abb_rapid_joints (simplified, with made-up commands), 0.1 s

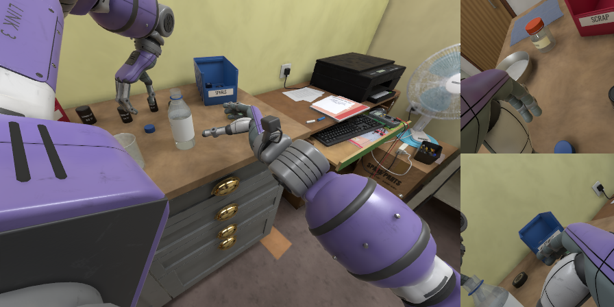R joints 92 -3 -74 94 -154 27 -70, 419 348 111, -33 92 -21, 93 36 11, 93, tips 15 -7 124, 21 101 125, 4 100 126, -12 101 121. L joints 0 129 -11 60 131 -107 157, 337 598 95, 0 0 -100, 99 13 0, 53, tips 14 -12 124, 21 -81 125, 4 -81 125, -12 -81 122. Torso joints 343. Camera 170 60 331, 54 54 -65, 71 -71 0
T_ROB_R: MoveAbsJ [92.0,-2.8,-74.2,93.7,-154.5,26.9,-70.0], v10, fine, tool0;
T_ROB_R: g_MoveTo 92.6;
T_ROB_R: Set_thumb [14.9,-7.0,124.4];
T_ROB_R: Set_index [20.8,100.7,125.3];
T_ROB_R: Set_middle [4.3,100.4,125.6];
T_ROB_R: Set_ring [-12.4,100.6,121.3];
T_ROB_L: MoveAbsJ [-0.1,129.1,-10.9,60.1,131.0,-106.6,156.9], v10, fine, tool0;
T_ROB_L: g_MoveTo 53.4;
T_ROB_L: Set_thumb [14.5,-12.4,124.1];
T_ROB_L: Set_index [21.0,-80.8,125.2];
T_ROB_L: Set_middle [4.3,-80.9,125.3];
T_ROB_L: Set_ring [-12.5,-81.4,121.9];
Set_torso [342.7];

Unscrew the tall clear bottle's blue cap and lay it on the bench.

T_ROB_R: MoveAbsJ [92.9,-1.5,-74.2,94.6,-153.1,26.8,-70.1], v60, fine, tool0;
T_ROB_R: g_MoveTo 92.4;
T_ROB_R: Set_thumb [14.9,-6.5,124.4];
T_ROB_R: Set_middle [4.4,100.1,125.6];
T_ROB_R: Set_ring [-12.4,100.3,121.3];
T_ROB_L: MoveAbsJ [0.6,129.8,-10.9,59.0,131.0,-108.5,156.0], v150, fine, tool0;
T_ROB_L: g_MoveTo 53.5;
T_ROB_L: Set_thumb [14.6,-12.0,124.2];
T_ROB_L: Set_index [21.0,-81.0,125.2];
T_ROB_L: Set_ring [-12.4,-81.6,121.9];
